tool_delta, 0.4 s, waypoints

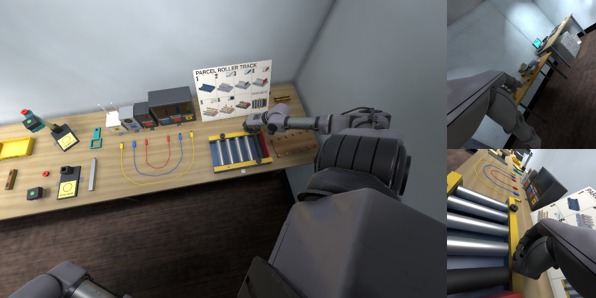R 151 846 452, 0 100 -1, -95 1 32, 22, tips 15 27 124, 22 63 125, 5 64 125, -12 41 58, -27 38 53. L -487 627 -348, 4 89 -45, 36 41 84, 96, tips 15 12 123, 26 -105 124, 5 -106 125, -16 -106 122, -40 -102 103. Base. Head -60 68. Camera 924, 0 93 37, 100 0 0

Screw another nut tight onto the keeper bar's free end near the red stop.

R499501499499500561485t501510497i499494498m500493498r500500499l500501499 L500501500t500500500 B500500500
